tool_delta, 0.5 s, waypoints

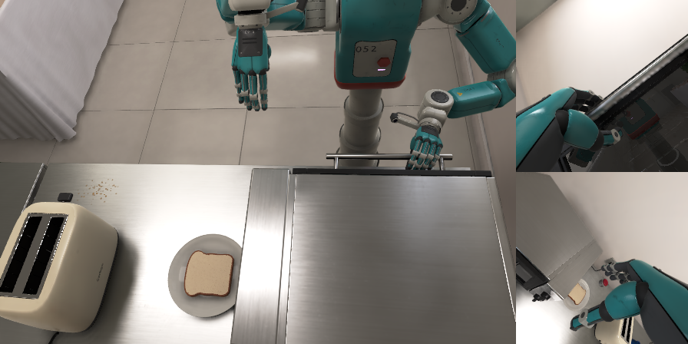R -61 447 408, 0 100 0, -10 0 -99, 63, tips 10 -8 81, 14 69 82, 3 70 83, -8 70 80, -19 69 68. L 192 686 380, -45 43 -78, 6 89 45, 31, tips 10 -10 82, 14 -52 83, 3 -51 83, -8 -52 80, -19 -54 72. Camera 1814, -13 86 49, 99 15 0

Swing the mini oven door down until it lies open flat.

R500500500 L500499498500500500490t500495500i500505500m500506499r500505500l500505500
